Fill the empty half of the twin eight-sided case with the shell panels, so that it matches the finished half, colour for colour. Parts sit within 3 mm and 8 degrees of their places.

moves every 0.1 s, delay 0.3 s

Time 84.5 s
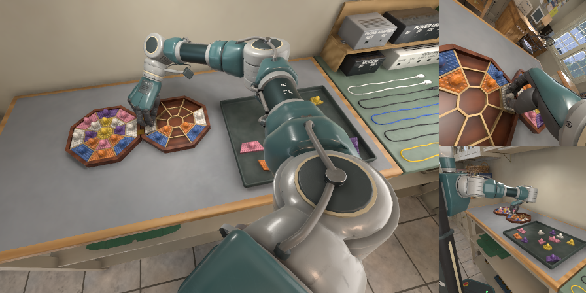C557 R441625355484598491466486407008t516533624i524555626m507557625r490543555l478542551e524565346 E454557

Rt502512496
Rt502513496
Rt502515495i497490496m499491496
R500500499t502512496i497492497m499493497
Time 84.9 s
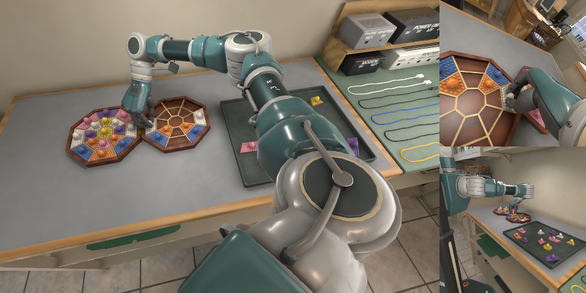C557 R440626355502600495465496407008t516533624i525555626m506557626r490543555l478542551e515562346 E454557

Rt501504499i499497499m500498499
R500499499t500499500i500501500m501501500
Rt500498500i500501500m501501500
Rt500498500i500502500m500502500
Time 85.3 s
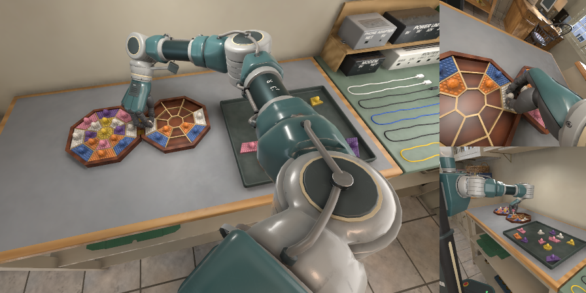C557 R439626355502600495465496407008t516533624i525555626m506557626r490543555l478542551e514562346 E454557

R500498499t500497500i500502500m500502500
Rt500495500i500506499m500506499r500499502l500499501
R500495498t500490500i499513499m500512499l500500503
R500493498t499490500i499515499m499513499r500499505l500499503
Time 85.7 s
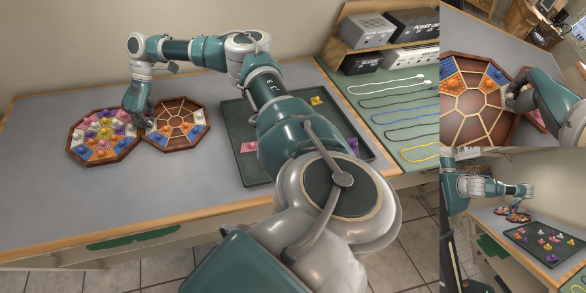C557 R439626355502600495465496407013t516531624i525558627m507560626r490543555l478542551e514562346 E454557

R500488498t499494500i499511499m499508500r500499504l501498506
R501484499i499504500m500502500r500499507l501498504
R509482500l500500503
R520482503500499500500t500501500i500499500r500500504l500500502
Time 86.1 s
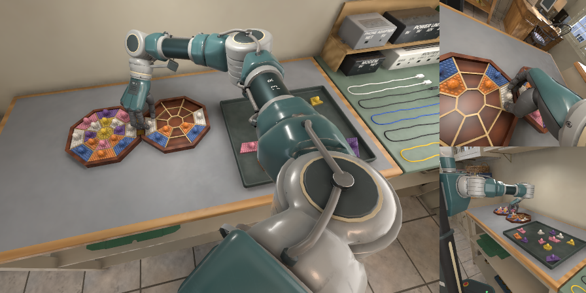C557 R439624355502600496465496407035t515521624i524571626m506572625r490541559l478541554e515561346 E454557

R533486506501499500500r500500502
R541489508501498501500e534493502
R548493509501498501500e540493500
R552494510501497500500l501499501e541495497
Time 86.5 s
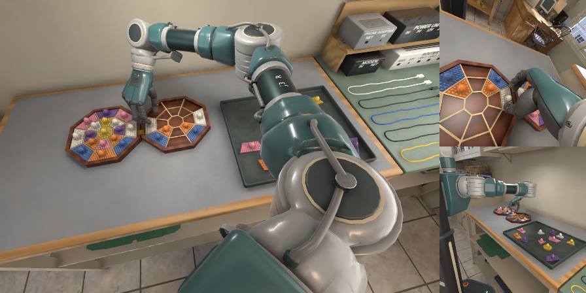C557 R445617356502600496465497406037t515521624i524572625m507573625r490541565l478540558e519559347 E454557

R554496510501497500500e541495495
R554497510501498500500
R553498510501498500500
R554498510501497500500
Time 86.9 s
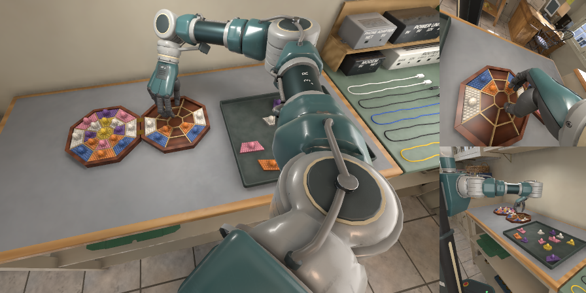C557 R464615361501600498469498405036t515521624i524572625m507573625r490540566l479539559e535556347 E454557

R554499511501497500500
R554500511501498500500
R553501511501498500500
R553502510501498499500
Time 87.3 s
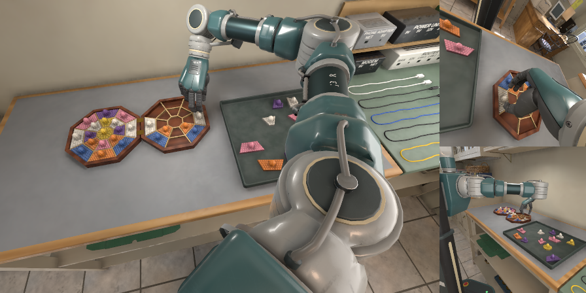C557 R486614365500600499472499404036t515521624i524572625m507573625r490540566l479539560e551554343 E454557

R553503510500497499500
R554503511
R554504511500497500500
R553504510
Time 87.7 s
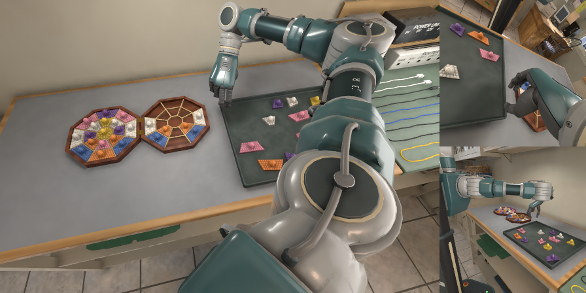C557 R508615370500600500475500403036t515521624i524572625m507573625r490540566l479539560e563554338 E454557

R552505510500497499500
R552506510
R546505509500498499500
R538504507501498500500
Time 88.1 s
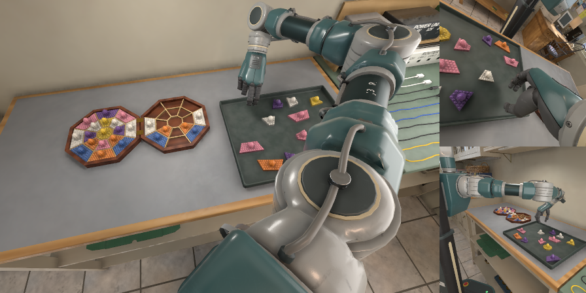C557 R529616375499600500478499402036t515521624i524572625m507573625r490540566l479539560e571553333 E454557

R527503505
R519502503
R511501501500499499500
R505500499
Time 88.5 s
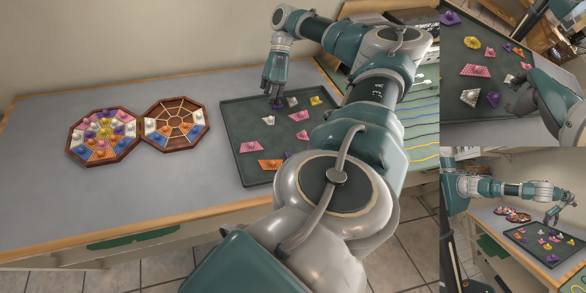C557 R547619379499600500481499402036t515521624i524572625m507573625r490540566l479539560e575553331 E454557

R501499499
hold
hold
hold
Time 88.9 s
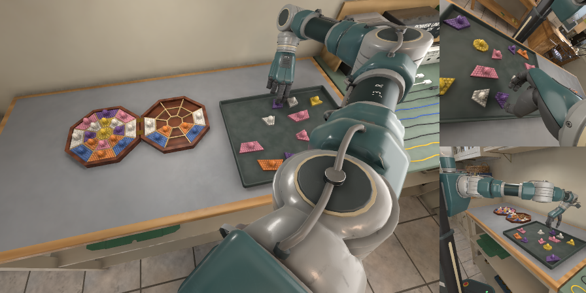C557 R551619380500600500482500402036t515521624i524572625m507573625r490540566l479539560e575553331 E454557

hold
hold
R500499498
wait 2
R501505498t500505500i500495500m500495500
R501510498
R501514499t500505500m500495500
R500514499t500505500i500495500m500495500
R500511499t500504500m500495500
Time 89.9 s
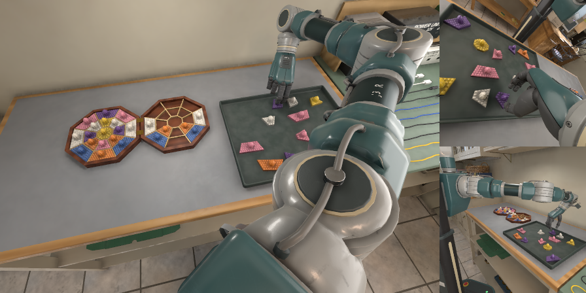C557 R552621380500600500482500402031t515524624i524570625m507570625r490540566l479539560e575553331 E454557

R500506499t500504500i500495500m500495500
R500502498t500504500i500495500m500495500
Rt500504500i500495500m500495500
R500499498t500505500i500495500m500495500
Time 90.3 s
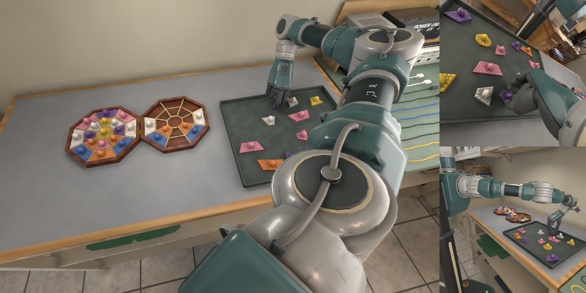C557 R552626380500600499482499402020t515529624i524564625m507564625r490540566l479539560e574554332 E454557

Rt500503500i500495500m500495500
Rt500502500i500499500m500499500
Rt500508497i499497498m499497498r500500499l500500499
R500498499t501515495i498494497m499495497r500500497l500500498
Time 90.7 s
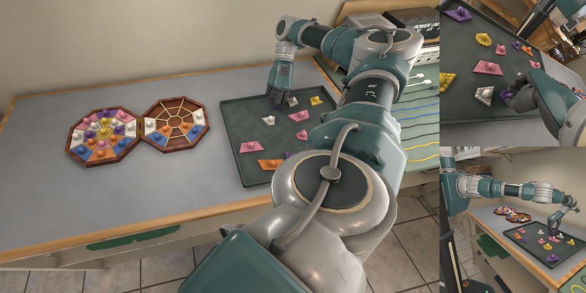C557 R552626380500600500482500402011t515533625i524559626m507559626r490540566l479539560e573554332 E454557

Rt502518493i498491497m499492496l501500497
Rt502516494i498491497r500500497
R500498498i498490497r500500497l501501497
R500495498t501515495
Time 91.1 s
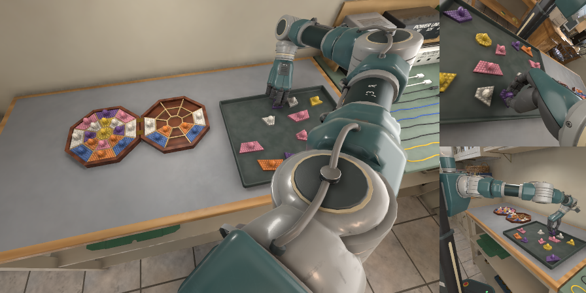C557 R552626380500600500482500402009t515535624i524559625m506558625r490540564l479539558e573554332 E454557

R500491498r500500497l500500498
R500487498r500500497l500500498
R500483498
R499481498r499501497l500501498
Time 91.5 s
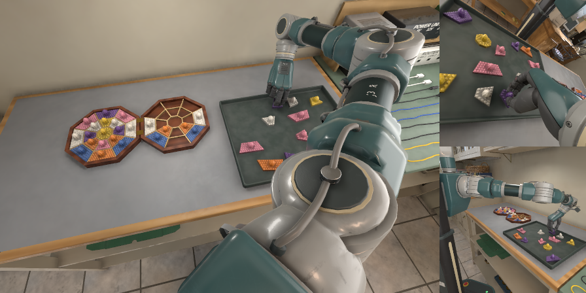C557 R552625380500600500482500402008t515535624i524559626m506557625r491540561l480540555e574554332 E454557

R500483498
R500488499
R500493499r500501499l500501499
hold
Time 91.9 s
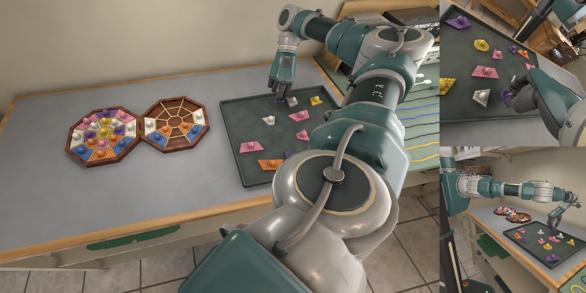C557 R552618380500600500482500402008t515535624i524559626m506557625r490541558l479540552e575553331 E454557

R500498498
Rr500501499l500501499
hold
R499499498500501500500
R497499498500503500500
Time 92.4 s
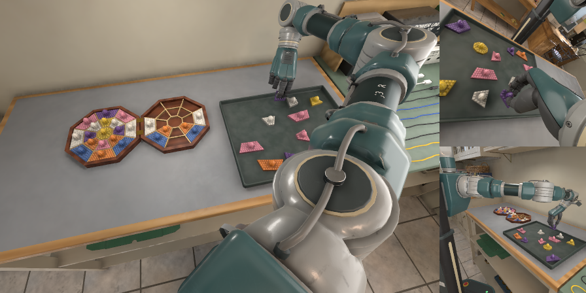C557 R552616380500600500482500402008t515535624i524559626m506557625r490542557l478541551e575552330 E454557

R494499497500506500500
R489498496500510500500
R486497495500513500500
R482497494500517500500
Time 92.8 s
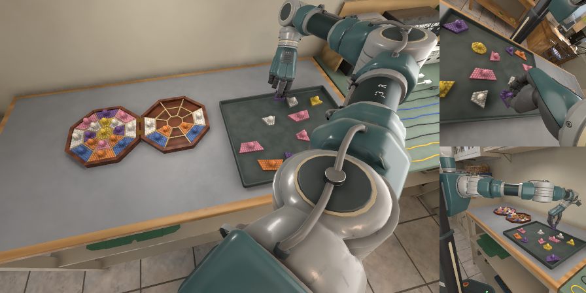C557 R551616380500600500479500402008t515535624i524559626m506557625r490542556l478542551e576552330 E454557

R480496494501519500500
R479496493501520501500
R478496493500521501500
R478497493500521501500
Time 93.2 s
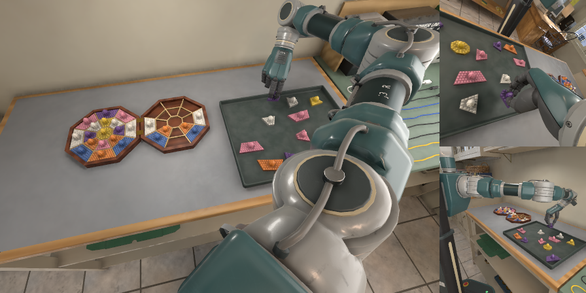C557 R545615379500600499460500408008t515535624i524559626m506557625r490542556l478542551e577552329 E454557

R478497494500521500500
R479497494500521500500
R479496494500520501500
R479497493501520500500
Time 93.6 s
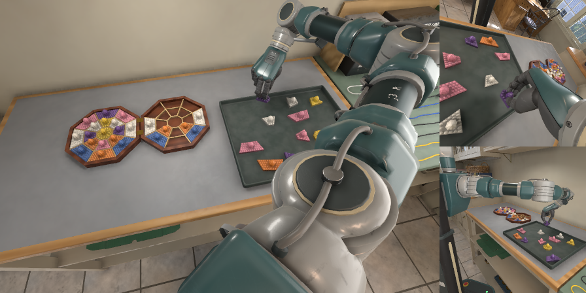C557 R536614377500600500435500424008t515535624i524559626m506557625r490542556l478542551e581550326 E454557

R478497493501521500500
R478497493501521499500
R478497494501520499500
R478498494502520498500t500515495i498489496r500501500
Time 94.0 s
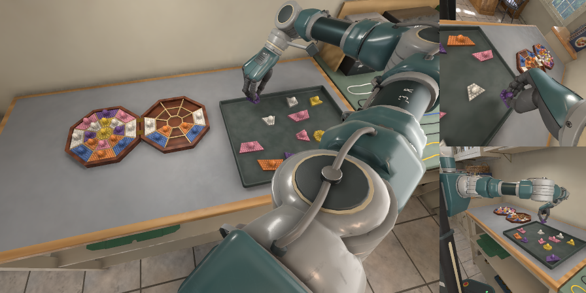C557 R527613375501600500416501445008t515535624i524559626m506557625r490542556l478542551e584549323 E454557

R479499494502520498500
R478499493502520498500
R478499493503521498500
R478498493503521497500
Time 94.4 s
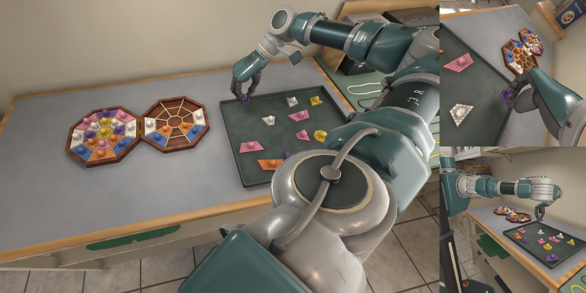C557 R518613373504600501404504472008t515535624i524558626m506557625r490543556l478542551e587547320 E454557

R478498493503520497500
R478500493504520497500
R478500493504520497500
R478500493504520497500
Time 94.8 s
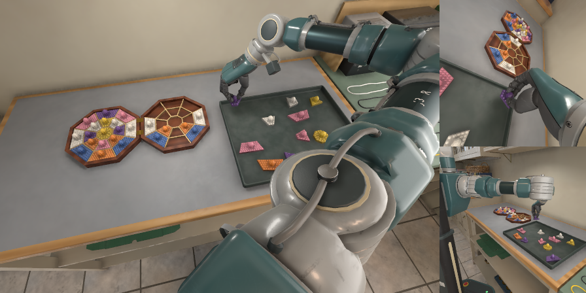C557 R510613371509600503400509501008t514535624i524558625m506557625r490543556l478542551e589546318 E454557

R478500493504520497500
R478501493505520498500
R478501493505520498500
R478501493505520498500t503515495
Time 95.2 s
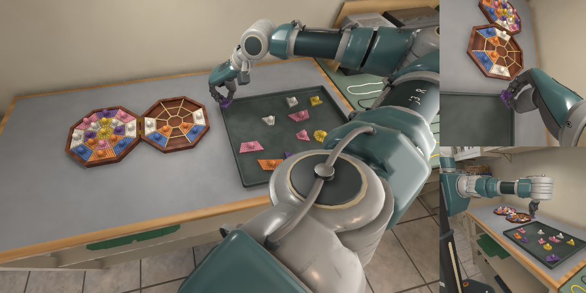C557 R501613369515599505405513529008t514535624i524558625m506557625r490543556l478542551e587546320 E454557

R478501494505520498500
R478501494506521498500
R478501494506521498500
R477502493506520499500e472513520
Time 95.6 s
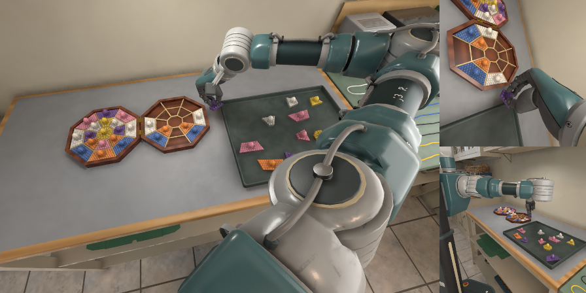C557 R492614366520598507417513554008t514535624i524558625m506557625r490543556l478542551e582549325 E454557

R478502493506520499500e469510520
R478502493506520500500e466510519
R478502493506519500500e465515517
R481502494505517500500e467513514
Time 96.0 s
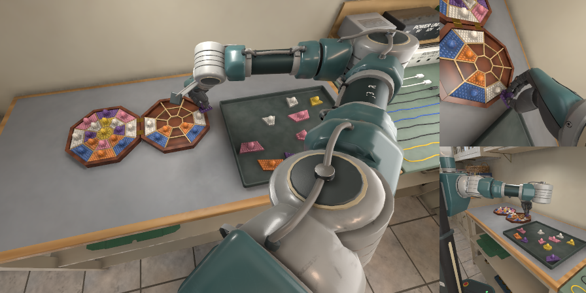C557 R484615364524597509436509576008t515535624i524558625m506557625r490543556l478542551e572555333 E454557

R485501495504514500500e473511510
R489500496504510501500e480508506
R492501496503507501500e486506504
R495500498501504500500
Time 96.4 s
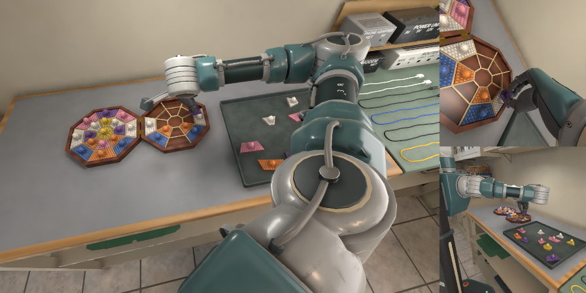C557 R476615363526596510458503591008t515535624i524558625m506557625r490543556l478542551e558560340 E454557

R498500499500502500500
R499500499500501500500
R500499498
R500499498
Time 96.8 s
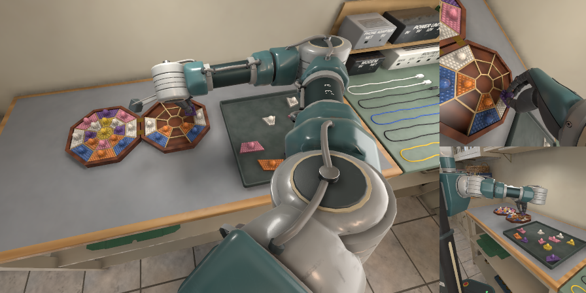C557 R473616362527596510466500594008t515535624i524558625m506557625r490543556l478542551e552562342 E454557

hold
R500501499
R499507499500501498500
R499513499500502497500
R499516499
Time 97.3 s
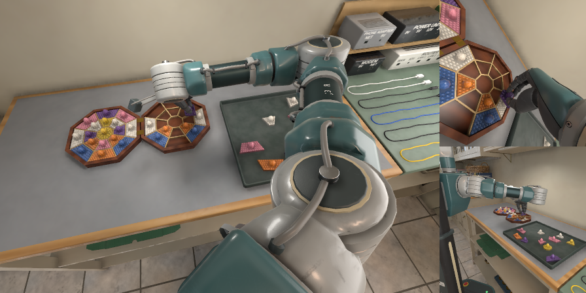C557 R473616362526596510467499594008t515535624i524558625m506557625r490543556l478542551e551562342 E454557

R500515499
R500511498
R499507498
R496503498
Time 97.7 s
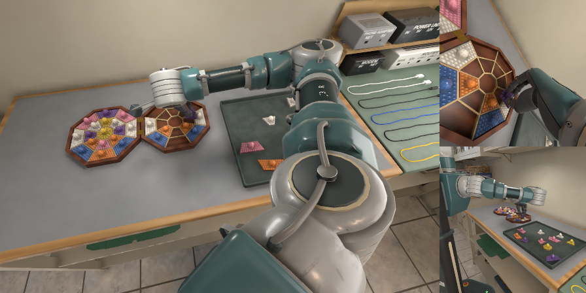C557 R473621362529595509469501595008t515535624i524558625m506557625r490543556l478542551e549564343 E454557

R493501497500500501500
R493500497499500503500
R495500497499500506500
R499500499498500509500
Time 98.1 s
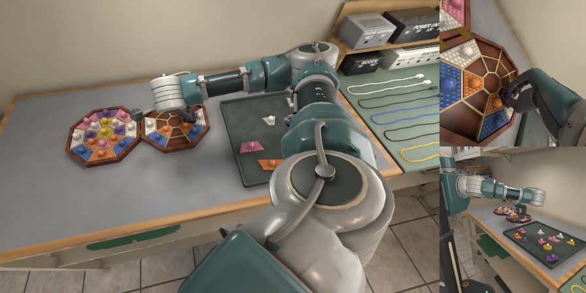C557 R471624362529595509468501595008t515535624i524558625m506557625r490543556l478542551e548566343 E454557

R502501499497500512500t501515495i498489495m500494497
R503502499497500514500
R504502499497499514500
R504502499497499513500
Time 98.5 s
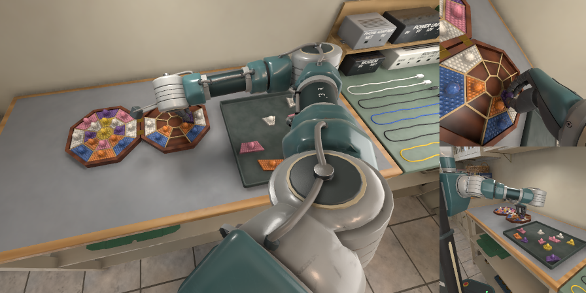C557 R470624361520598507469500595008t515535624i524558625m505557625r490543556l478542551e550566342 E454557

R504502499498500511500
R502501499499500507500
hold
hold
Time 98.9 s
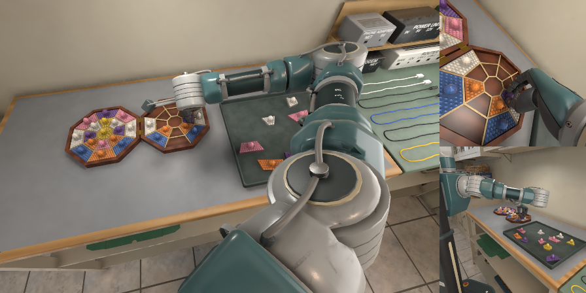C557 R471626362502600503469498595008t514535624i524558625m505557625r490543556l478542551e559564339 E454557

R500499498t501511496i498492497m500496498
Rt500504499i499497499m500499499
R500498499t500499500i500501500m500501500
Rt500499500i500501500m500501500
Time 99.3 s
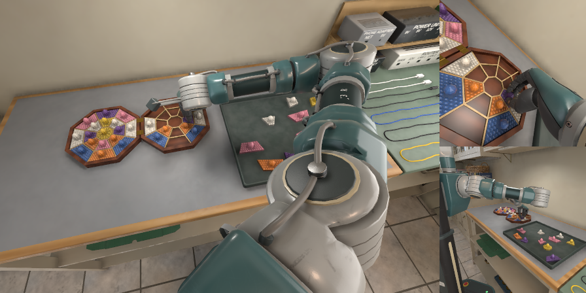C557 R471626362497600502469497595008t514535624i524558625m505557624r490543556l478542551e562563338 E454557

Rt500498500i500502500m500502500
R500498499t500498500i500502500m500503500
R500496499t500495500i500506500m500507501r500499501l500499501
R500493499t501490500i500511500m500513501r500499502
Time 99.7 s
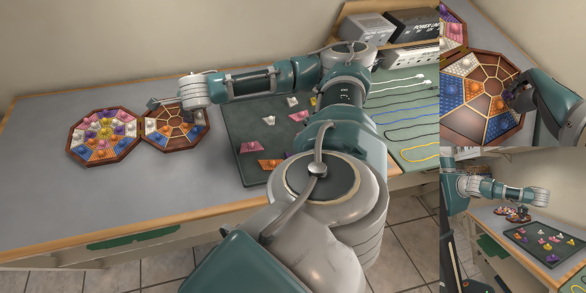C557 R471626362497600502469497595011t514533624i524560625m505558624r490543556l478542551e563563338 E454557

R501488499r500498506l501498505
R502484498500501500500m501507500r500499504l501499504
R510482496500504500500l501499506
R521483494500507500500t500499500i500501500r500498503l500499504
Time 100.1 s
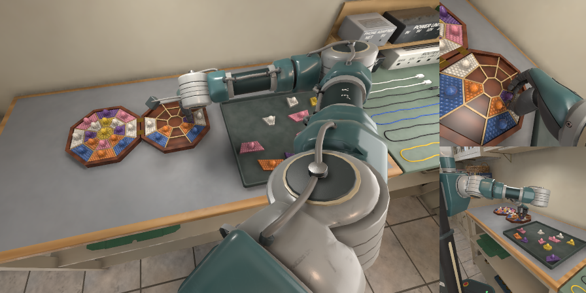C557 R471624362497600502469497595027t515526624i524568625m505568625r490542557l478541552e563562338 E454557

R533486492499512500500r500498503l500499504
R541490491499515500500r500499503l500500502
R547494489499518499500
R551496488499519499500r500500502
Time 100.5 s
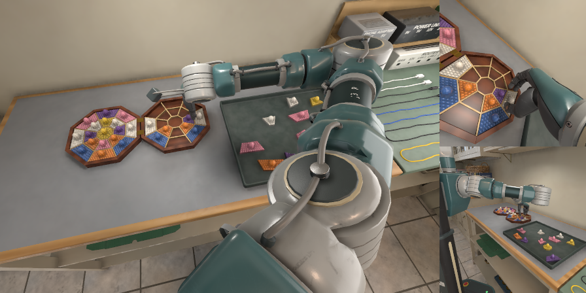C557 R477617360497600502475497597035t515522624i524572625m506572625r490540562l479539558e567559336 E454557

R553496488499519499500r500501502
R553497488499519500500
R553498487499520499500e529479471
R553498487499520499500e527480468
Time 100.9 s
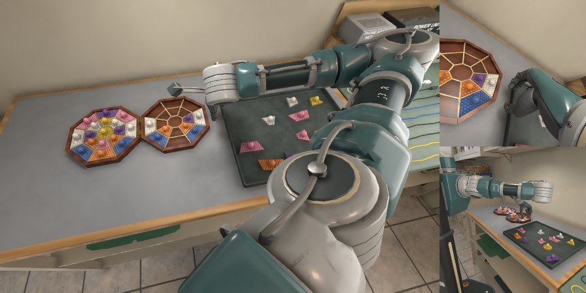C557 R496615356498600501501499600036t515522624i524572625m506572625r490539565l478539559e578553329 E454557

R552498488499520499500
R553499488499520499500
R553500488499519499500
R552500488500519499500
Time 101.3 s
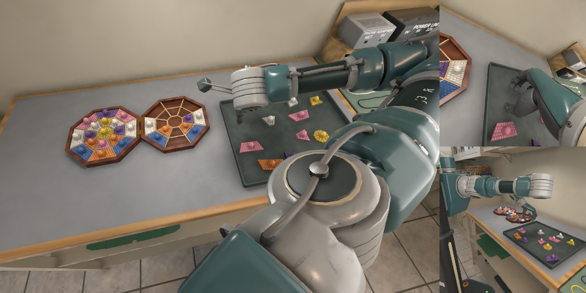C557 R518614352499600501528500596036t515522624i524572625m506572625r490540566l479539559e590544317 E454557

R552500488500520499500e518481461
R552501488500520500500
R553502489500520500500
R553503489499519500500
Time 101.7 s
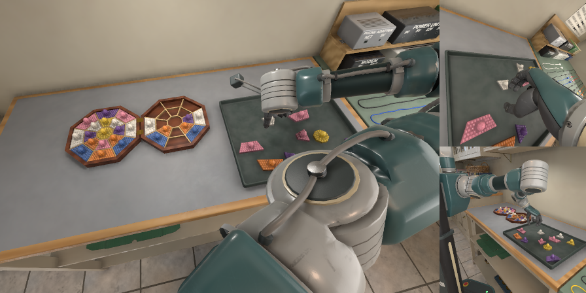C557 R539614347500600500553500585036t515522624i524572625m506572625r490540566l479539559e598534302 E454557

R553503489499519499500
R553503489500520499500
R552504488500520500500e503492471
R552505488500520500500e503495473
